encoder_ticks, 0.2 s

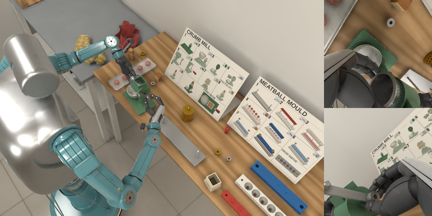R joints 12 29 -28 98 139 -19 -28, 487 -80 1000, 13 99 -1, 97 -13 19, 12, tips 16 32 124, 24 59 125, 7 60 125. L joints 46 21 -29 77 85 -90 108, 507 59 1001, -16 -99 -3, -4 -2 100, 76, tips 15 -1 124, 24 -93 125, 6 -92 125. Torso joints 358. Base. Camera -13 -752 2150, 37 42 -83, 76 -65 1
2186,2384,1733,3160,3631,1831,1732,12,16,32,124,24,59,125,7,60,125,2574,2289,1720,2921,3011,1029,3280,76,15,-1,124,24,-93,125,6,-92,125,358,0,0,2048

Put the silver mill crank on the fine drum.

2186,2384,1733,3160,3631,1831,1732,0,18,54,116,21,47,120,6,49,120,2549,2302,1735,2950,3012,1050,3296,76,15,-1,124,24,-93,125,6,-92,125,358,0,0,2048
